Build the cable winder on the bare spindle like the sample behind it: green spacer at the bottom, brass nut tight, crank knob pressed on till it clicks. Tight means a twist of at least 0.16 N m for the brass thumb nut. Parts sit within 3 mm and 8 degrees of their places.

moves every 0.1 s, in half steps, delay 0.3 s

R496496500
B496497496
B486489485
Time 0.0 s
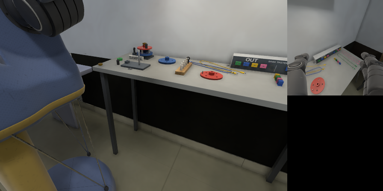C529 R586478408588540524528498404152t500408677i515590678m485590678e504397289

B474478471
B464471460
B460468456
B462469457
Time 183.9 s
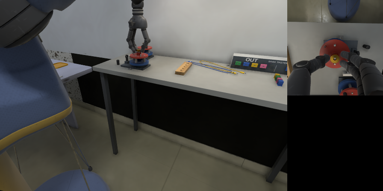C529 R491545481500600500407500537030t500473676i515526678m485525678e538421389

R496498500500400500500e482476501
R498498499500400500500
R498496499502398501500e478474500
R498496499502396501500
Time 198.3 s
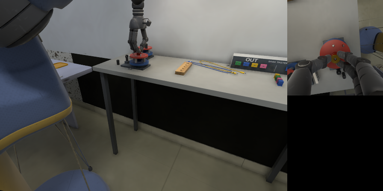C529 R490546481500600500419500441013t500479675i515515678m485514678e538421389

R496498500499602497500
R497498501501596498500e510518502
R497498501500580500500e502502501
R497498501500566500500
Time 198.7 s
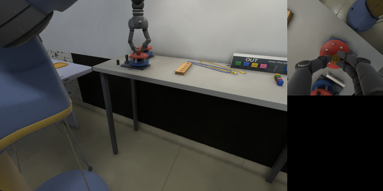C529 R491546481500600500401500511013t500479675i515514678m485514678e541427390

R497498501500560500500
R497498501500558500500e506514502
R497498501498556499500
R497498503498558499500
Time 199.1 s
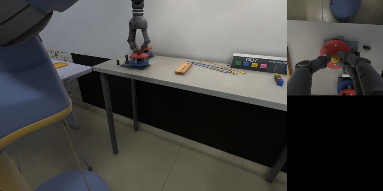C529 R491546481500600500419500559013t500479675i515514678m485514678e542428390

R497498503501558498500e499502502
R497498501501552498500e487478499
R497498501500530500500
hold
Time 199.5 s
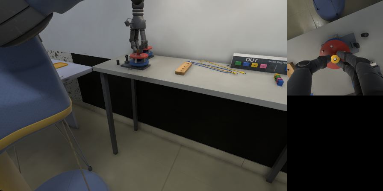C529 R490546481500600500446500584012t500479675i515513677m485514678e543430390

R499498502500502500500
Ri500482491m500476489
Rt500518493i500488495m500484494
Rt500504499i500497499m500496499
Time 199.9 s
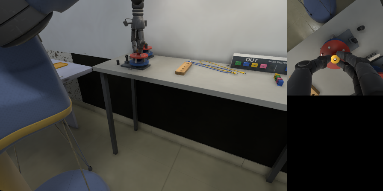C529 R490546481500600500461500592012t500479675i515513677m485514678e541427390

Rt500499500i500501500m500501500
R499498502500502500500t500498500i500502500m500502500
Rt500497500i500503500m500503500
Rt500496500i500507500m500507500
R496488500t500493500i500512500m500510500
R493458501500496500500t500495500i500513500e488474493
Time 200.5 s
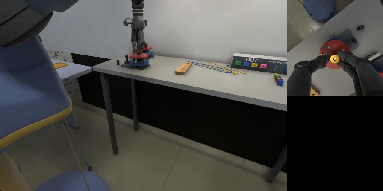C529 R490546481500600500462500593018t500475676i515515678m485516678e541427390

R488438503500490500500t500499500i500508500
R476454510501478498500t500503500i500502500
R466486514500468500500t500503500
R460504518498462499500
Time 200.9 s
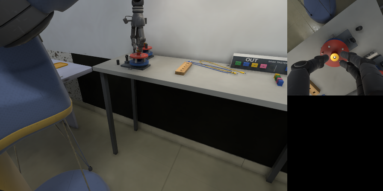C529 R490541482500600500461500592034t500469676i515527678m485525678e540425389

R458508517500460500500
R456508516500460500500e477494529
R457508514500460500500e475494529
R456508516500460500500e474496530
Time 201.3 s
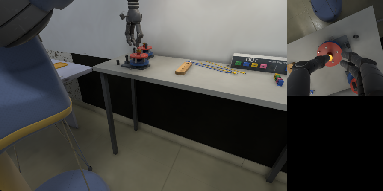C529 R482538485500600500438500578032t500472676i515527678m485526678e535420393

R456508516502460501500e479500530
R458508517502460501500e477498529
R458508517500460500500
R455508518500460500500
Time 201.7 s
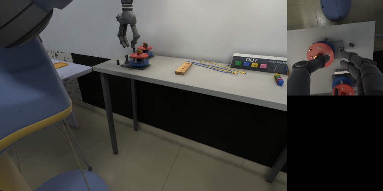C529 R475540488500600500420500560032t500472676i515527678m485527678e530419398

R458508517500462500500
R458510517502462501500
R458510517502460501500
R458510517500460500500e471496529
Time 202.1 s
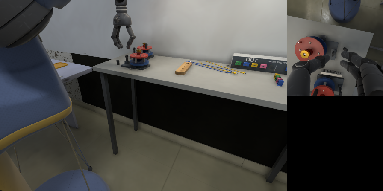C529 R465543492500600499405500531032t500472676i515527678m485527678e523418406

R463516515500466500500e472500530
R473532508500478500500e487516527
R486542503500490500500e501526522
R496528500
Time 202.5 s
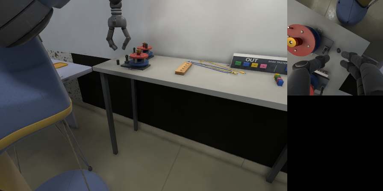C529 R458545495500600499400500506032t500472676i515527678m485527678e518417411

hold
hold
hold
R495510502t500503501i500496501m500497500
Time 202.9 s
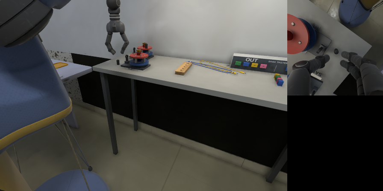C529 R456552496500600499400500499032t500472676i515527678m485527678e516420415

R494524504502500501500t500506498i500495499m500494498
R494532504t500502500i500498500m500497500
R494530504t500508497i500494498m500493498
R492534503t500499501i500500501m500501501
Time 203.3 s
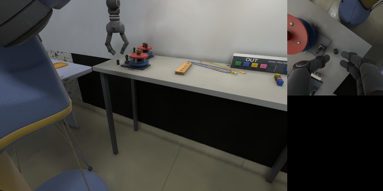C529 R455554496500600500400500499027t500475676i515525678m485524678e517422417

R495538502t500498501
R497536501i500502501e500522515
R498526499
R496514498
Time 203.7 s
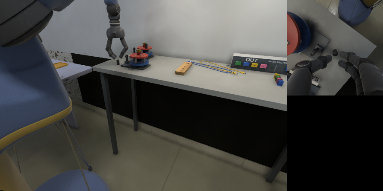C529 R455561497500600500400500499021t500478675i515522678m485521677e517425419

hold
hold
hold
Rt500504500i500495500m500495500
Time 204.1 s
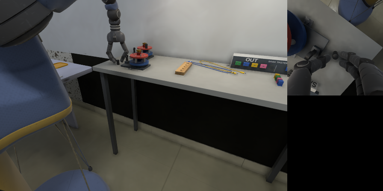C529 R455566497500600500400500499026t500475676i515523678m485523678e517429421

hold
Rt500505500i500495500m500495500
Rt500504500i500495500m500495500
Rt500504500i500495500m500495500
Rt500504500i500495500m500495500
Rt500499500i500500499m500494500
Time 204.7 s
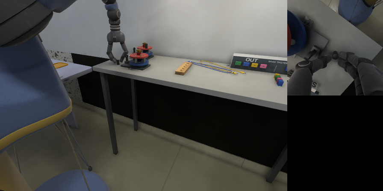C529 R455566497500600500400500499016t500480676i515519678m485518678e517429421

R498498499500502500500i500500499m500495500
Rm500494500
R498494499t500503499i500498499m500499499
R497464501t500508498i500494499m500497498
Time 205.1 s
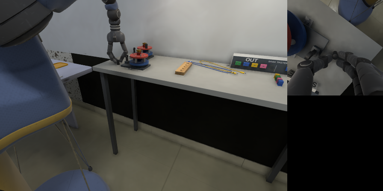C529 R455565497500600500400500499012t500481677i515517679m485513678e517429421

R497430501501498498500t500512496i500491497m500495497
R498408499t500511496i500490497m500494497e489446469
R499404497500496500500i500488496m500494498e486444466
R503410499500490500500
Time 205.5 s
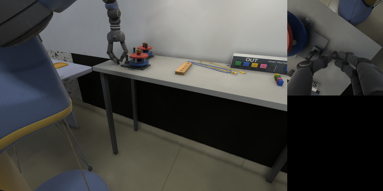C529 R455561497499600500400499500008t500482676i515517678m485508677e517425418

R507424494498482499500i500487495
R513446490498470499500
R517462485500460500500
R522478479500450500500e502472470
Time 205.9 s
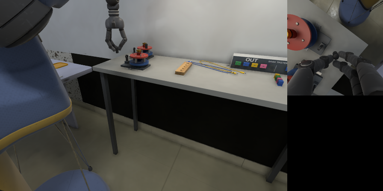C529 R455544497500600501400500496003t500484676i515518679m485502675e515416412

R527490477500442500500e502474470
R527498477500438500500
R527498477500438500500
R528498475500438500500
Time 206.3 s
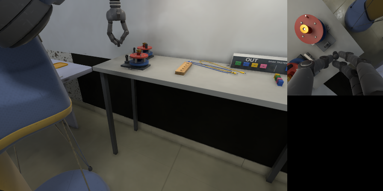C529 R460536493500600501407500464003t500484676i515518678m485502675e515407404

R528498475501438498500e501480472
R528498475501436498500e498478473
R526496474500436500500e500480474
R527496477500438500500e500482474
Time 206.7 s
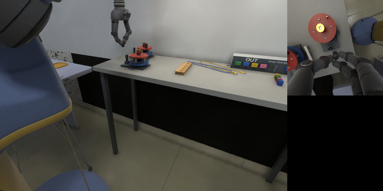C529 R467536488499600500432500427003t500484676i515518678m485502675e516403397

R527498477499438497500
R527500477499436497500
R528498475499436497500t500508497i500486495
R528498475499436497500e491480479
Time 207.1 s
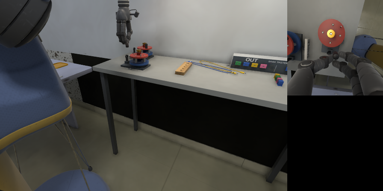C529 R473536483500600500471500404003t500484676i515518678m485502675e516398391

R528498475497438497500e486478481
R527496477497438497500e488480482
R525498476497436497500e491482481
R528498475499436497500e498486480
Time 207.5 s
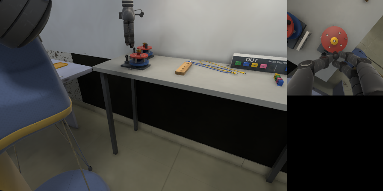C529 R480536478502600499517499402003t500484676i515517678m485502675e514394387

R528498475499436497500e523506477
R528496475499436497500e527508477
R527502477497440497500e530514480
R519516482497454497500e537528494
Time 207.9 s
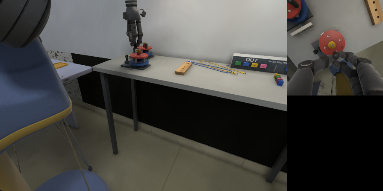C529 R485536473504600499554497416003t500484676i515517678m485502675e513391383

R508532490499470497500e534534506
R504526495
R498508499501496498500
hold
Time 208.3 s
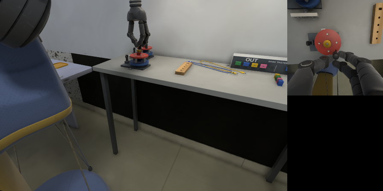C529 R491538468506600500585495447003t500484676i515517678m485502675e521395379

hold
R497502501
R499508502
R498510504t500507498i500485494
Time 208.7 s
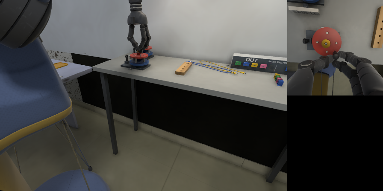C529 R492540468507600500587494451003t500484676i515517678m485502675e521396380

R499508502
R497508501
R496508498
hold
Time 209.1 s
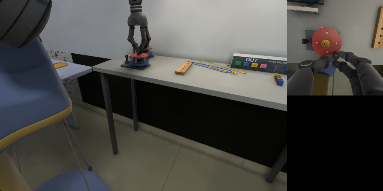C529 R492542468507600500587494451003t500484676i515517678m485502675e521397381

R497500501
R497498501
hold
hold
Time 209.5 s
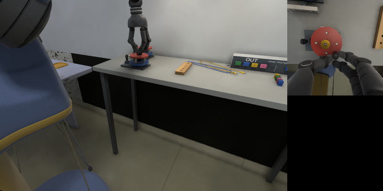C529 R492544468507600500587494451003t500483676i515517678m485502675e522398382

R498504499
R498510499
R496510500
hold
hold
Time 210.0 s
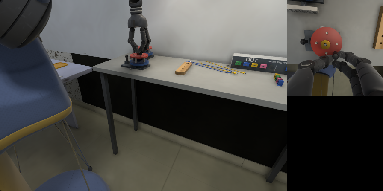C529 R492545469507600500587494450003t500483676i515517678m485502675e522399382

hold
Rt500504499i500493498
Rt500501500i500499500
Rt500499500i500502500m500502500
R498498499t500497499i500503499m500503500
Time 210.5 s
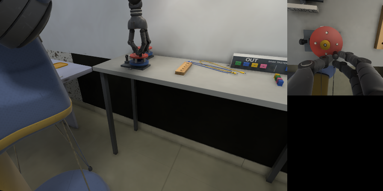C529 R492546469507600500587494450003t500483676i515517678m485502675e523399383

Rt500496499i500503499m500505500
Rt500493500i500506500m500513502
Rt500495500i500504500m500516502
Rt500498500i500501500m500514502
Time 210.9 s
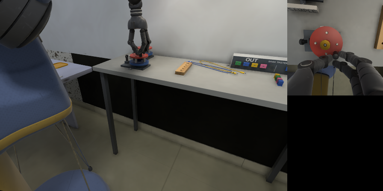C529 R492546469507600500587494450008t500481676i515519678m485503675e523399383

Rm500509502
hold
hold
hold
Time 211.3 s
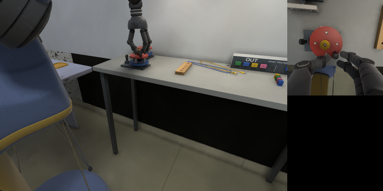C529 R492546468507600500587494450022t500476676i515523678m485517676e523399383

R497482501m500501500
R498468504501500503500
R498466510501500509500
R498474514499500513500
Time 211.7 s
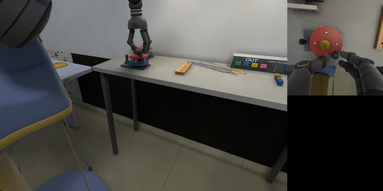C529 R492546468507600500587494450023t500476676i515523678m485521678e523399383

R500486511
R498494506500500504500
R496498500
hold
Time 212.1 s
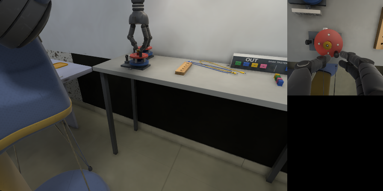C529 R492540471501600500587500450024t500476676i515522678m485522678e524399379

Rt500503500i500496500m500496500
Rt500504500i500495500
Rm500496500
Rt500504500i500495500m500496500
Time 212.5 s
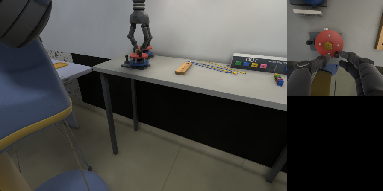C529 R492540471499600500587501450024t500476676i515522678m485522678e525399378

Rt500504500i500495500m500496500
Rt500504500i500495500m500496500
Rt500504500i500495500m500496500
Rt500504500i500495500m500496500
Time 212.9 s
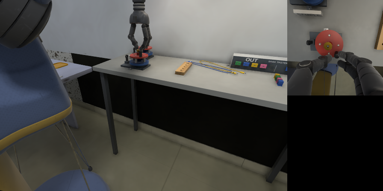C529 R492540471499600500587501450014t500481676i515517678m485517678e525399378

Rt500504500i500495500m500496500
R497504501t500504500i500495500m500495500
R497512501t500504500m500495500e500504511
R496518498t500504500m500496500e501506513
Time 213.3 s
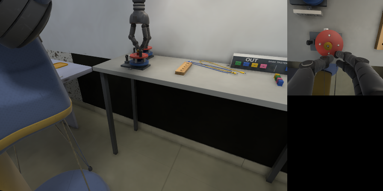C529 R492540471499600500587501450002t500487676i515510678m485512678e525399378

R496516498t500503499i500496499m500497499e504510510
R496520498t500515493i500488495m500488495e509516510
R497524501t500519490i500484493m500484493e510520513
R495528502t500515493i500488495m500487495e511520515
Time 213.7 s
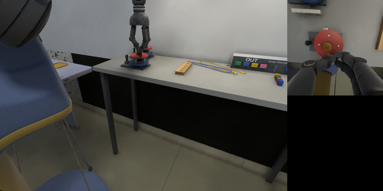C529 R492542471500600500587500450000t500491676i515506678m485508678e525399380

R495532502t500513494i500490496m500488495e513524516
R494534504m500487495
Rt500513493i500489495m500486494
hold
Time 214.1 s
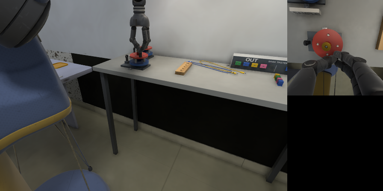C529 R493543470500600500587500450000t500493675i515504677m485509678e525400380

Rt500514493i500487495m500485494
hold
Rt500515493i500486495m500483494
R495528502
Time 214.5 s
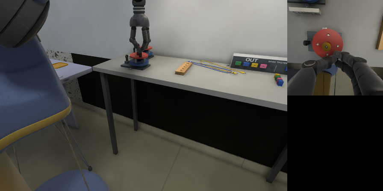C529 R493544470500600500587500450000t500494674i515504676m485509677e525401381

R495510502t500508496i500493497m500490496
R495492502t500494500i500507500m500502499
R495490502t500485502i500516501m500511500
R496490500t500483503i500518502m500512501
R494494498i500516502m500511501
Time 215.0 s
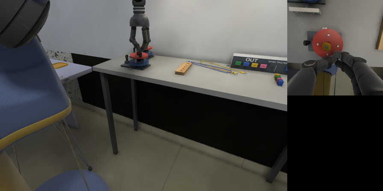C529 R492543471500600500587500450000t500494674i515504677m485510678e525400381

Rt500495501i500506501m500505501
R496502498m500501500
R498508499i500499500
R497512501
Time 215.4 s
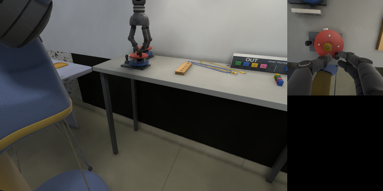C529 R492542471500600500587501451022t500477677i515522678m485521678e525400380

R497514501
R497514501
R498514499
R498508499
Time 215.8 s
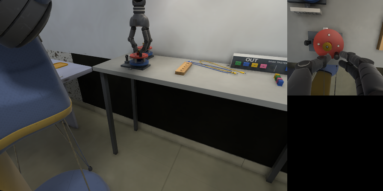C529 R492544471499600500587501451023t500477677i515522678m485522678e526401380

hold
hold
Rt500504500i500496500m500496500
Rt500505500i500495500m500495500
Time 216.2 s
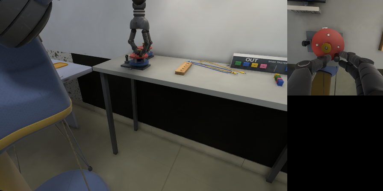C529 R492547471499600500587501451023t500477677i515522678m485522678e527403381

Rt500505500i500495500m500495500
Rt500505500i500495500m500495500
Rt500505500i500495500m500495500
Rt500505500i500495500m500495500
R496496500t500501500i500499500m500499500
